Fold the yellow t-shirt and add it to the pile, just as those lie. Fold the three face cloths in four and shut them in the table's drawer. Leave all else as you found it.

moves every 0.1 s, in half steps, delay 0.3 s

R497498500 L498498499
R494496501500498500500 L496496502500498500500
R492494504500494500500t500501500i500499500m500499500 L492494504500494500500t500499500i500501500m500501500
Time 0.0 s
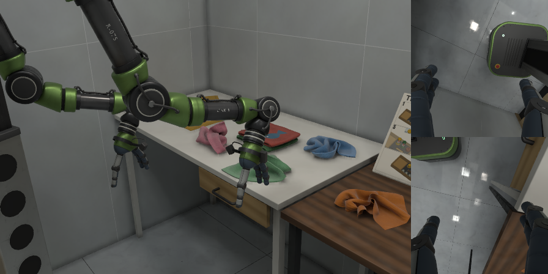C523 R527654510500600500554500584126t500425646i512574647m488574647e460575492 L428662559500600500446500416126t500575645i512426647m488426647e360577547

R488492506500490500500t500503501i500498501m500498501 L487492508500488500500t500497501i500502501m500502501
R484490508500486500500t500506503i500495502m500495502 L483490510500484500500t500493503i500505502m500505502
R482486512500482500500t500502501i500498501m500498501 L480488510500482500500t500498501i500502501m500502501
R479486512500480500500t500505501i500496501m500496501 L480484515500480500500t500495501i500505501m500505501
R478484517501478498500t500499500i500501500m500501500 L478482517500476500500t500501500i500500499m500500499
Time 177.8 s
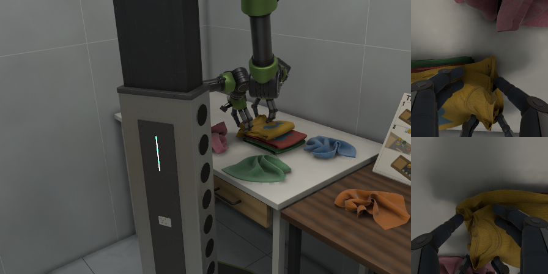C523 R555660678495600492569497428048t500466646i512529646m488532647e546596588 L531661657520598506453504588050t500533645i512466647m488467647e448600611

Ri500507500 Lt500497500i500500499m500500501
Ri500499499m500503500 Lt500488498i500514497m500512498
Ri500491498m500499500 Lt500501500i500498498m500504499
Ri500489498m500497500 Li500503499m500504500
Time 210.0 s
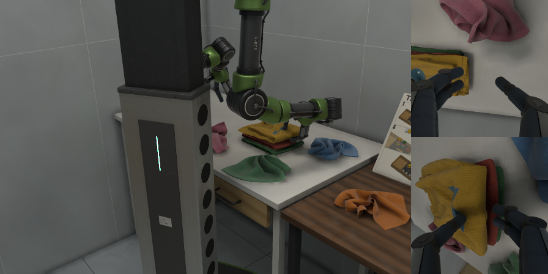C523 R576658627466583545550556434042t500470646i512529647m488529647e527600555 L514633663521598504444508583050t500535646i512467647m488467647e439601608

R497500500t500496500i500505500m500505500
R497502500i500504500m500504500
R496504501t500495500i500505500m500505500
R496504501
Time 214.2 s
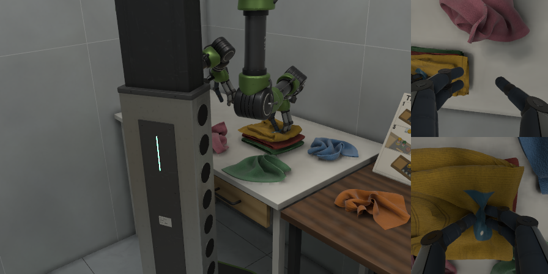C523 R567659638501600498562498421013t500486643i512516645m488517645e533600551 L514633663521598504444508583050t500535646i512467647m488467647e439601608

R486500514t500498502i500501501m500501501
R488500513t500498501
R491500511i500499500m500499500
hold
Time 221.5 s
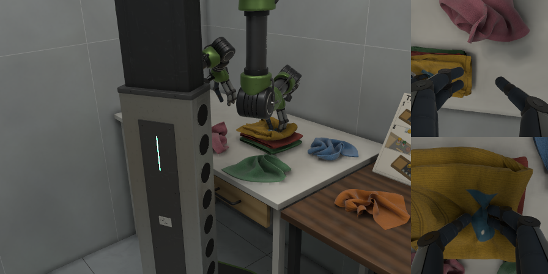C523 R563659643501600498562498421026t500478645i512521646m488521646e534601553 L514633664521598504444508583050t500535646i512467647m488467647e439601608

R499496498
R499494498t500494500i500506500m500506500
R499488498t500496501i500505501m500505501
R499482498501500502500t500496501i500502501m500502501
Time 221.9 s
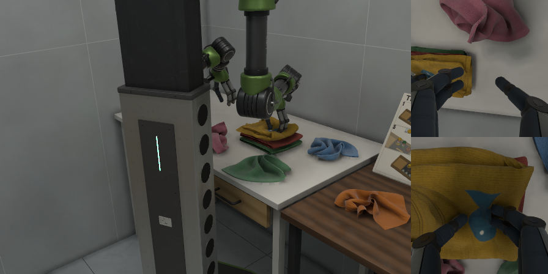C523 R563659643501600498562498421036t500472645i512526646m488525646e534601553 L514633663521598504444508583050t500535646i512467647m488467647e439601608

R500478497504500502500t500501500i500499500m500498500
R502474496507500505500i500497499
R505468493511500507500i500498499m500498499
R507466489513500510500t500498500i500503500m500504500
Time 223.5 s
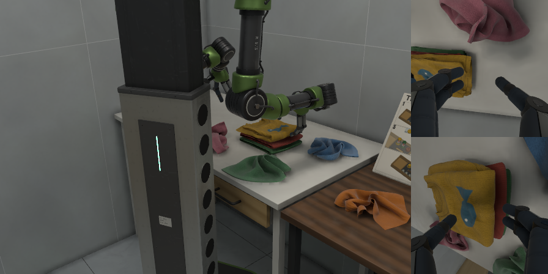C523 R573651632469587539554550432073t500454645i512544646m488545647e527600553 L514633663521598504444508583050t500535646i512467647m488467647e439601608

R496528501
R496520501
R494510505
R492504506
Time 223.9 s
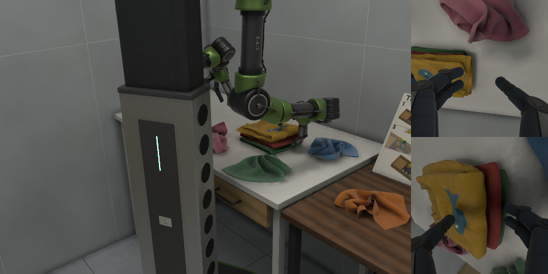C523 R574660631465582545551557435079t500451645i512547646m488547647e529600555 L514633663521598504444508583050t500535646i512467647m488467647e439601608

R491500511
R488500513
R486498514
R486498514
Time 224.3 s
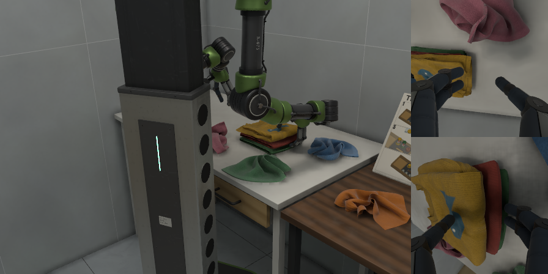C523 R573662632465582544551557435079t500451645i512547646m488548647e530600555 L514633663521598504444508583050t500535646i512467647m488467647e439601608

R487498516
R487500516
R489500512
R494498505
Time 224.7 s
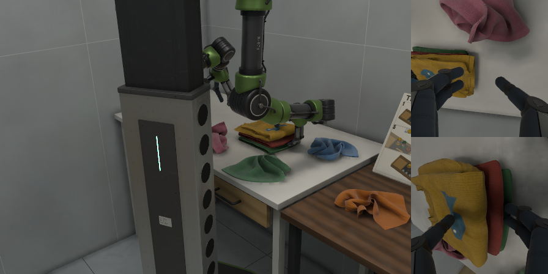C523 R571662635465583544551556435080t500451645i512548646m488548646e530600555 L514633663521598504444508583050t500535646i512467647m488467647e439601608

R500492494
R507486486i500501501
R510474484
R510466484
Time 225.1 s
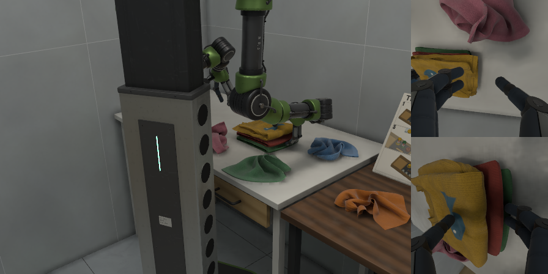C523 R570662637465583544551556435080t500451645i512548646m488548646e530600554 L514633663521598504444508583050t500535646i512467647m488467647e439601608

R508458485i500499500
R505456488
R502452490
R502448493
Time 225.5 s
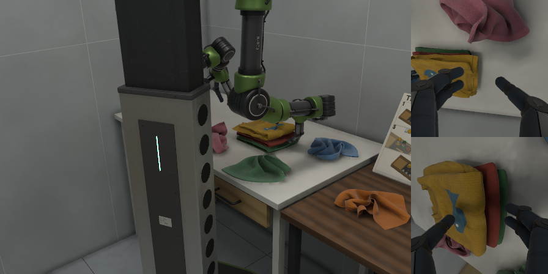C523 R571658634465582544551557435080t500451645i512549647m488548646e529600554 L514633663521598504444508583050t500535646i512467647m488467647e439601608

R499444493
R499446493
R499454496
R497466497
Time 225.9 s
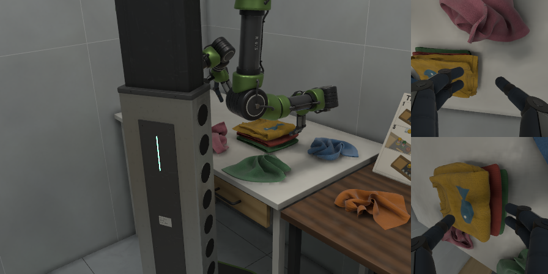C523 R573648633465583544551556435080t500451645i512548647m488548646e527600554 L514633663521598504444508583050t500535646i512467647m488467647e439601608

R499480498
hold
R499498498
hold
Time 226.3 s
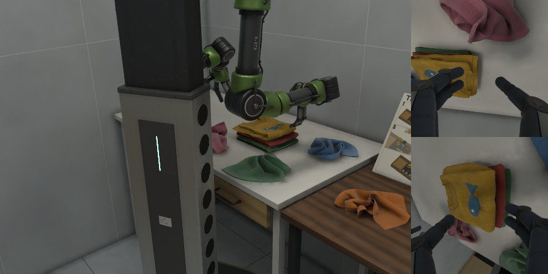C523 R573641632465583544551556435080t500451645i512548647m488548646e526600553 L514633663521598504444508583050t500535646i512467647m488467647e439601608

hold
B498501498
B490503492
B477506481
B464510470
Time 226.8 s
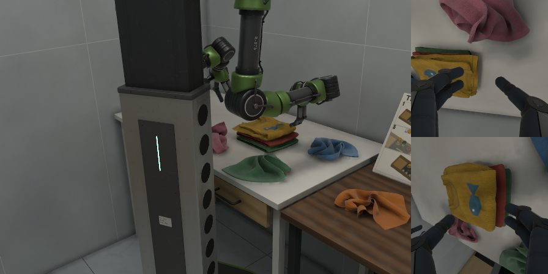C523 R573640632465582544551557435080t500451645i512548647m488548646e526600553 L514633663521598504444508583050t500535646i512467647m488467647e439601608

B453514461
B446517456
B443518453
B443518452
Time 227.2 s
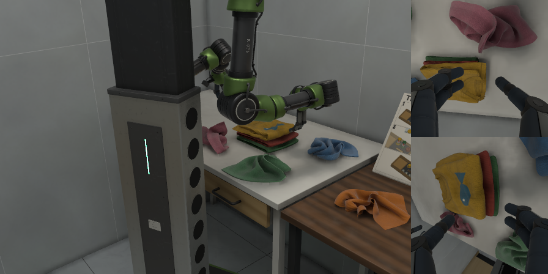C523 R569641617468583546546556432080t500451645i512548647m488548646e519600543 L513633652521598502450508586050t500535646i512467647m488467647e434601603

B446517454
B453514460
B462511468
B473508477
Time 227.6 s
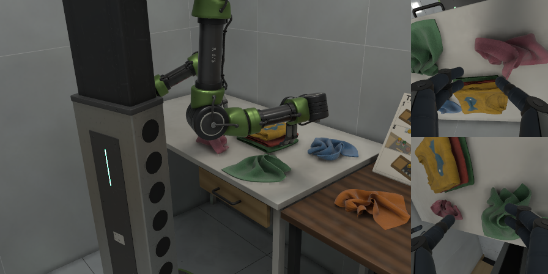C523 R556640584475582551536557426080t500451645i512548647m488548646e497600520 L506633627521598500463508593050t500535646i512467647m488467647e422601591

B486504488
B498496493
B504483487
B506468474
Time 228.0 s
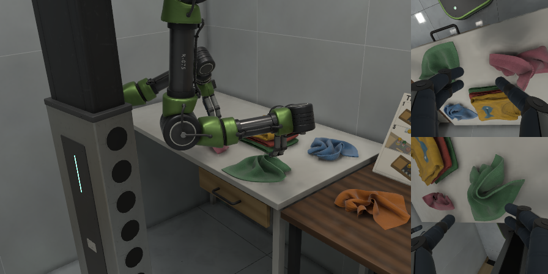C523 R546640565480582553529557423080t500451645i512548647m488548646e480600505 L500632613521598498471508596050t500535646i512467647m488467647e413601583

B507457464
B507451460
B507452461
L494498499 B506460467
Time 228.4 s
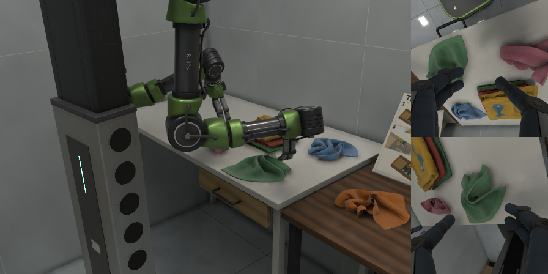C523 R556640556483583553525556421080t500451645i512548647m488548646e484600499 L512633606521598496477509597050t500535646i512467647m488467647e420601580

B504473477
B502489489
hold
hold
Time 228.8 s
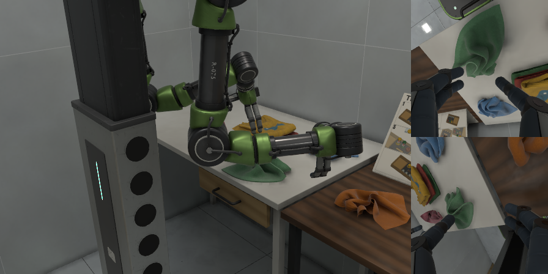C523 R576641528488582556516557419080t500451645i512548647m488548646e497600482 L538633583520598495488508599050t500535646i512467647m488467647e443601570

hold
hold
hold
hold
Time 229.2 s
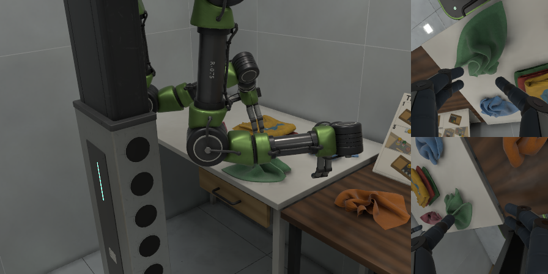C523 R575640529490583555516556419080t500451645i512548647m488548646e498600479 L537633584521598494489509599050t500535646i512467647m488467647e445601568

hold
hold
hold
hold
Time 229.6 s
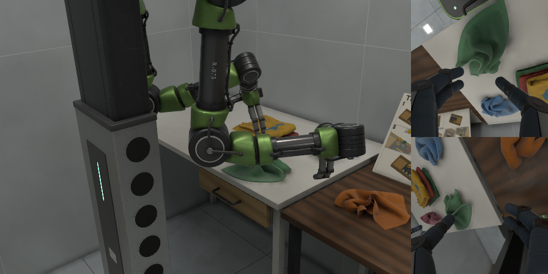C523 R576640527489582556515557419080t500451645i512548647m488548646e498600479 L539633582520598494489508599050t500535646i512467647m488467647e446601568

hold
hold
E514491
E536478
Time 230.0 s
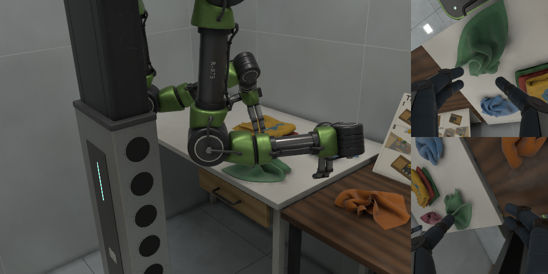C523 R576640528489583555515556419080t500451645i512548647m488548646e498600479 L538633583520598494489508599050t500535646i512467647m488467647e446601568

E555467
E555467
hold
hold
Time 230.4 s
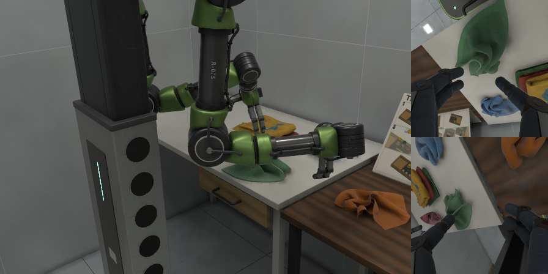C523 R576640528489582556515557419080t500451645i512548647m488548646e498600479 L538633583520598494489508599050t500535646i512467647m488467647e446601568

hold
hold
hold
hold
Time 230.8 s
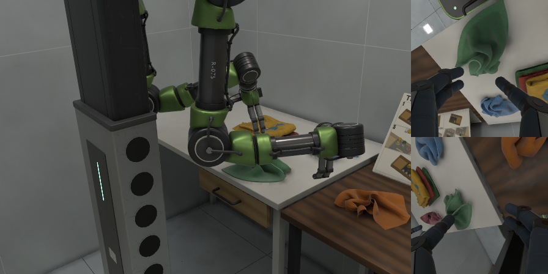C523 R576640528489582556515557419080t500451645i512548647m488548646e498600479 L538633583520598494489508599050t500535646i512467647m488467647e446601568

hold
R506500502499496492500 L503500500500502500500
R518502503497492480500t500501500m500499500 L509500502t500499500
R530504507494488468500t500505500i500497500m500496500 L516502505499504502500
R537504510493484460500t500502500m500497500 L522504507499506502500i500501500m500501500
R549502514491478451500t500505500i500496500m500496500 L528504509499508502500
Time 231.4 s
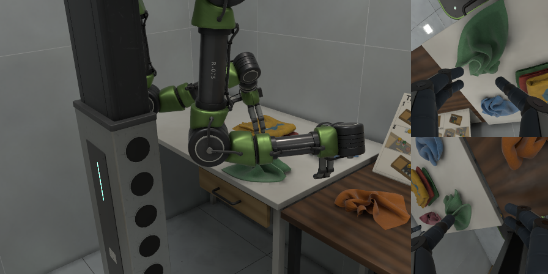C523 R577640528491583555518556419080t500451645i512548647m488548646e499600479 L539633583520598494489508599050t500534646i512467647m488467647e446601568

R556498519490472443500t500501500i500498500m500498500 L533504509500508503500t500499500
R565490526490468436500t500504500i500498500m500497500 L537504510500510503500
R569484531490464430500t500501500i500500499m500499500 L540504513499510502500i500501500
R570476537490460430500t500504500i500497500m500497500 L541504515499510502500t500499500m500501500
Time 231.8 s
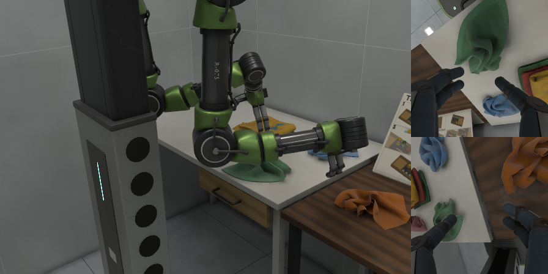C523 R585641530507586551540544420072t500455645i512545647m488545646e501600479 L543634584519598493493509599049t500534646i512468647m488468647e450601568

R566470542490458430500t500501500i500497500 L541502515499510502500
R561464545490458430500t500504500m500497500 L541500515500510503500t500499500i500501500m500501500
R557458550491458431500t500501500i500497500 L540500517500510503500
R552452554491456431500t500504500i500497500m500497500 L538500519499510502500t500499500i500502500m500501500
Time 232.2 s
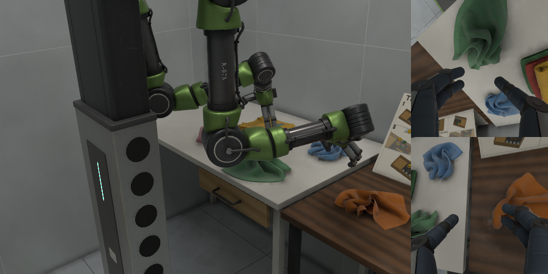C523 R598639536532581550571515431068t500458645i512543646m488542646e507601479 L551635587516598491499509600048t500533646i512468647m488468647e458600569

R548450556493454432500t500501500i500497500 L540498520499512502500
R542446558492454434500t500505500i500497500m500497500 L540496520499512502500t500495499i500504499m500503499
R535444561490454436500t500501500i500497500m500497500 L539496521499510502500t500499500i500501500m500501500
R531442563489454437500t500505500i500497500m500497500 L539494521499510502500t500499500m500501500
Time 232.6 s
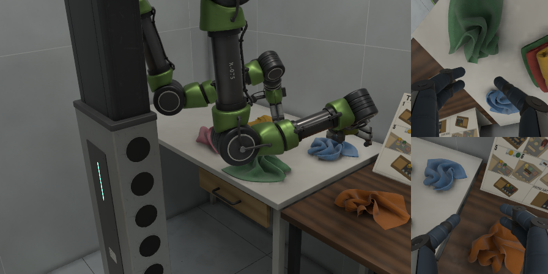C523 R610631545549566557585476453062t500461645i512540647m488540646e514601480 L559635590514598489505510599046t500532646i512469647m488469647e465599570

R525442563489452437500t500501500i500497500m500497500 L538494523502510501500t500499500i500501500
R520440564490452440500t500504500i500497500m500497500 L537494525502510501500t500499500i500501500m500501500
R515440564490454440500t500501500 L537492525500510500500
R512440561488454442500t500504500i500498500m500498500 L537490525499510502500m500501500
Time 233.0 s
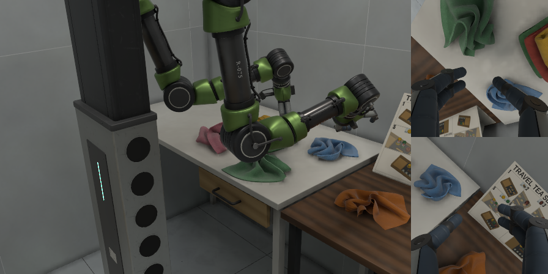C523 R617620557554548569578441481055t500464645i512537647m488537647e521600483 L566635594511599488512511599042t500530646i512471647m488470646e473597572

R508442560487454443500t500501500i500499500m500499500 L535490526499510502500m500500501
R504442558486456445500t500504500i500497500m500497500 L536490529502510501500i500501500m500501500
R503444557486456445500t500501500i500499500m500499500 L534490528500510500500
R499450554485458446500t500504499i500497499m500497499 L534488528500510500500t500499500i500501500m500502500
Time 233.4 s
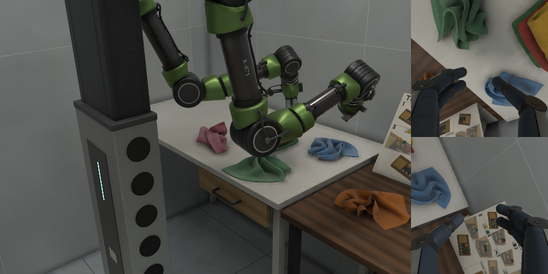C523 R620611567548536580556417503051t500466646i512534647m488534647e527599487 L573634597510599487518511598041t500529646i512472647m488471646e480594574

R501456553484458448500t500500499i500499500m500499500 L533486529500510500500m500501500
R497466550481458451500t500499500i500498500m500498500 L532484531502510501500t500496499i500503499m500503499
R497474550479458455500t500499500i500498500m500498500 L530484530502510501500t500499500i500501500m500501500
R496480549478458456500t500503500 L530484530500510500500t500497499i500503499m500503499
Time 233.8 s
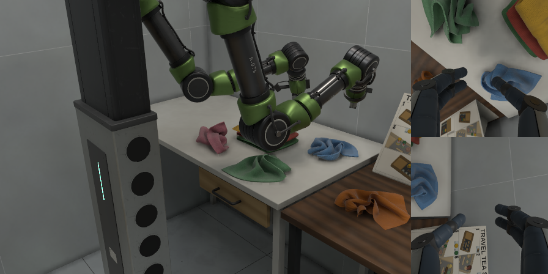C523 R620600579534528590517404524045t500470645i512532646m488532646e533597492 L580632603508599486524511596039t500529646i512472647m488472647e487591576

R498486546477460458500t500501500i500498500m500498500 L531484533500510500500t500500501i500500501m500499500
R498494543475460459500t500504500i500497500m500497500 L529484534500508500500t500497500i500502500m500502500
R499500542474460461500t500500501i500498500 L528482533503508500500t500501500i500499500m500499500
R500504540473460463500t500504500i500497500m500497500 L528480533503508500500t500501500i500501500m500501501
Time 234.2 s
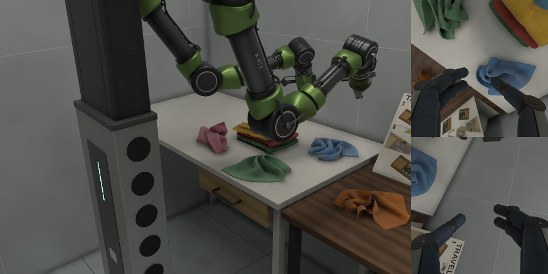C523 R620596588518533593481409536043t500470645i512530646m488530646e539595498 L586630609506599486531511595035t500526645i512475646m488474646e494587579

R500506537472460464500t500500501i500499500m500499500 L525480533503510500500t500500501m500499500
R501510536469460467500t500503499i500498500m500498500 L527478535500510500500t500499500m500501500
R503514532468462469500t500501500i500500501m500500501 L524478535500510500500t500499500
R506516529468462469500t500500499i500499500m500499500 L525476536501508498500i500501500m500502500
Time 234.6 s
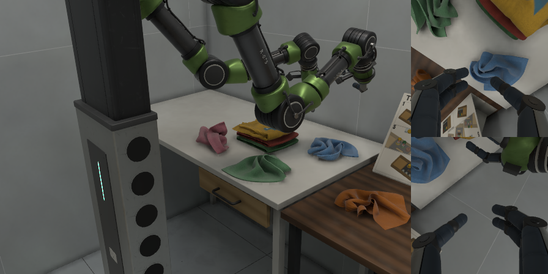C523 R620596595505544590454421541039t500472645i512528646m488528646e545591504 L591627614505599487535511593035t500526645i512475646m488474646e499582583

R507518525467462471500t500499500m500501500 L523476537503508500500m500499500
R508518523467462473500t500503499i500497499m500497499 L523476537503508500500t500496499i500503500m500502500
R510520520466462475500t500501500i500498500m500498500 L521476535503510500500t500499500i500501500
R512518517466462475500t500504499i500496499m500496499 L520474537503510500500t500497499i500502499
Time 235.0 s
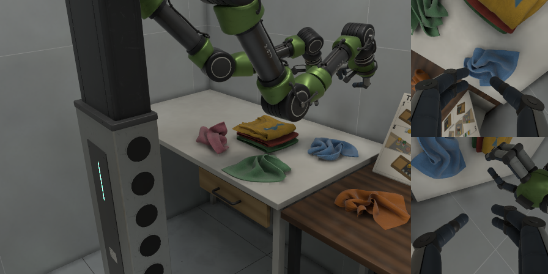C523 R621600602493563578427444539036t500473645i512527647m488527647e550586512 L597623622504599487541510591033t500525646i512476647m488475646e505577587

R512518514463462475500t500501501i500498501m500498501 L519474539501508498500t500500501i500501500
R512516511462462477500t500504500i500497500m500497500 L517474538501508498500m500501500
R513514510464462478500t500500501i500499501m500499501 L517472538503508500500t500501500i500499500m500499500
R515510506463462480500t500503499i500497499m500497499 L516470539503508500500i500500501m500501500
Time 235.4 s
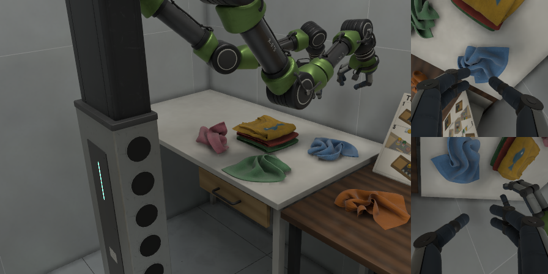C523 R623604605487579560411464528031t500476644i512524646m488524646e554581519 L601619629503599488546509588029t500523645i512478646m488477646e509572590

R518508503464464481500t500499500i500499500m500499500 L514470538503508500500t500499499i500499500m500499500
R518504503466466482500t500500501 L513472537503508500500t500495499i500503499m500502499
R517502500468468483500 L512474534503508500500t500499500i500501499m500501500
R516498499472472487500t500503499i500498499m500498499 L509476529t500498500i500503500m500503500
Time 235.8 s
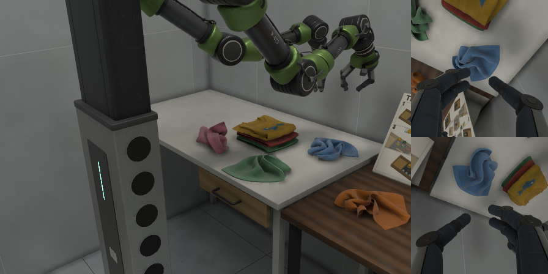C523 R626607606487592536402481512027t500478645i512522646m488522646e557574526 L605614636502599489551508586029t500524645i512477647m488477646e513566594

R512496497476476489500t500501500i500499500m500499500 L507478525501504498500t500501501i500500501m500501501
R509494494480482493500 L504482518501504498500t500498500i500501500m500501500
R506492495485488494500i500501501 L502484511501504498500t500501500i500499500
R504494495 L499490504t500501500
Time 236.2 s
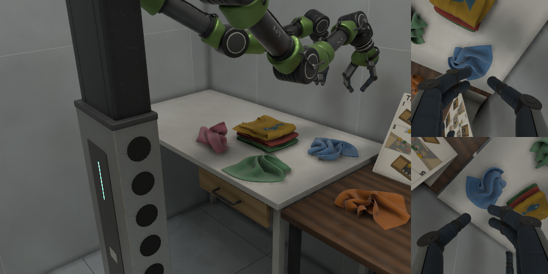C523 R630608606490598515401491495025t500478645i512521646m488521646e560568533 L607610642502600490554507584025t500521645i512479646m488479646e517560598

R501496496497496498500
hold
R497498498
hold
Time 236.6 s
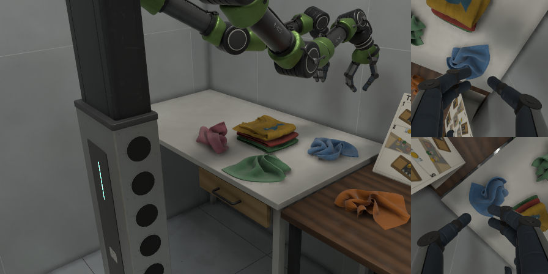C523 R631607605493600506401494488026t500478646i512521647m488521646e561564535 L608608644502600491556506583025t500521645i512479646m488479646e517558600

hold
hold
R497498498
L496496499
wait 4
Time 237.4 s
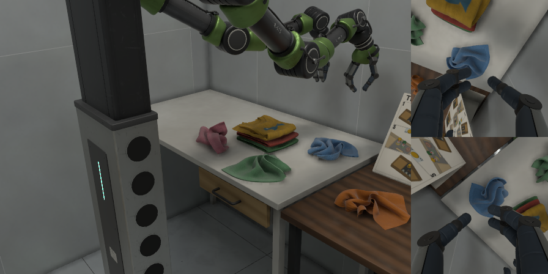C523 R631608605493600506401494487026t500478646i512522647m488521646e561564535 L608608645503600491556506583026t500522645i512479646m488479646e517558600

R497504498 L497504498
R497514498e503510502 L497514498e503508502
R497528498e503524502 L497528498e503524502
R498540499e505538504 L497540498e503536502
R498548499e503542502 L498550499e503540502
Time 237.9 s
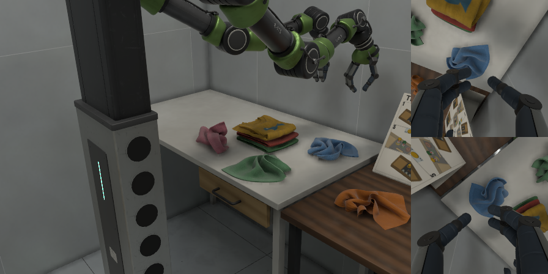C523 R631608605493600506401494487026t500478646i512522647m488521646e561565535 L608608645503600491556506583026t500522645i512479646m488479646e517558600

R498556499e503544502 L498556499e503542502
R497556498e503546502 L498556499e503542502
R497552498e503546502 L496552499e503544502
R497548498e503544502 L496548499e503544502
